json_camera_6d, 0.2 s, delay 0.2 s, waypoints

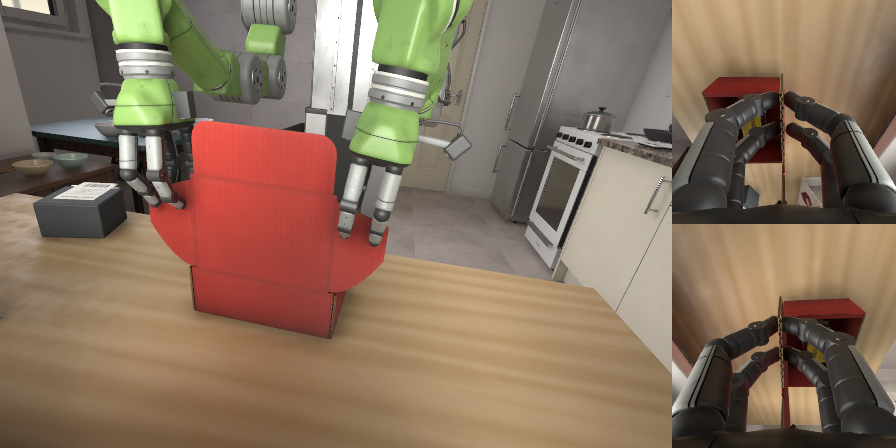R -224 -37 466, 1 94 35, 22 -35 91, 0, tips 19 -9 145, 18 3 144, -18 4 146, -18 -8 146. L 32 6 425, -20 90 39, -20 35 -92, 1, tips 19 6 147, 18 -11 146, -18 -10 146, -18 10 146. Base. Camera 1103, 9 -91 -40
{"right": {"position": [-0.224, -0.037, 0.466], "rotation": [-0.976, -0.067, 0.209, 0.219, -0.346, 0.912], "gripper": 0.000, "thumb": [0.019, -0.009, 0.145], "index": [0.018, 0.003, 0.144], "middle": [-0.018, 0.004, 0.146], "ring": [-0.018, -0.008, 0.146]}, "left": {"position": [0.032, 0.006, 0.425], "rotation": [0.958, 0.265, -0.114, -0.205, 0.346, -0.916], "gripper": 0.001, "thumb": [0.019, 0.006, 0.147], "index": [0.018, -0.011, 0.146], "middle": [-0.018, -0.010, 0.146], "ring": [-0.018, 0.010, 0.146]}, "base": [0.000, 0.000, 0.000]}

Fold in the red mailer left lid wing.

{"right": {"position": [-0.225, -0.038, 0.467], "rotation": [-0.976, -0.069, 0.209, 0.220, -0.345, 0.913], "gripper": 0.000, "thumb": [0.019, 0.017, 0.129], "index": [0.018, -0.031, 0.117], "middle": [-0.018, -0.036, 0.114], "ring": [-0.018, 0.032, 0.117]}, "left": {"position": [0.033, 0.005, 0.425], "rotation": [0.958, 0.265, -0.114, -0.205, 0.346, -0.915], "gripper": 0.000, "thumb": [0.019, 0.004, 0.145], "index": [0.018, -0.006, 0.145], "middle": [-0.018, -0.003, 0.144], "ring": [-0.018, 0.005, 0.145]}, "base": [0.001, 0.000, 0.000]}
